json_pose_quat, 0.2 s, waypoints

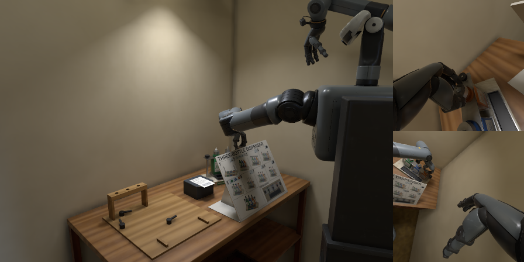R 387 119 691, -7 -39 -92, 89 39 -23, 96, tips 17 -13 122, 29 106 123, 6 107 125, -18 107 121. L 619 486 185, 0 2 -100, -82 58 1, 27, tips 16 -26 123, 26 -71 125, 6 -67 124, -14 -43 56. Base. Camera -967 267 653, 93 29 -23, 29 -96 -1
{"right": {"position": [0.387, 0.119, 0.691], "rotation": [0.078, 0.519, 0.830, -0.188], "gripper": 0.096, "thumb": [0.017, -0.013, 0.122], "index": [0.029, 0.106, 0.123], "middle": [0.006, 0.107, 0.125], "ring": [-0.018, 0.107, 0.121]}, "left": {"position": [0.619, 0.486, 0.185], "rotation": [0.006, -0.461, 0.887, 0.008], "gripper": 0.027, "thumb": [0.016, -0.026, 0.123], "index": [0.026, -0.071, 0.125], "middle": [0.006, -0.067, 0.124], "ring": [-0.014, -0.043, 0.056]}, "base": [0.000, 0.000, 0.000]}

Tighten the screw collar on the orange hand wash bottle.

{"right": {"position": [0.387, 0.117, 0.691], "index": [0.029, 0.106, 0.124]}, "left": {"position": [0.616, 0.480, 0.183], "rotation": [-0.001, -0.341, 0.940, 0.006], "gripper": 0.012, "thumb": [0.020, -0.043, 0.118], "index": [0.025, -0.064, 0.123], "middle": [0.006, -0.061, 0.122], "ring": [-0.013, -0.043, 0.056]}, "base": [0.000, 0.000, -0.001]}
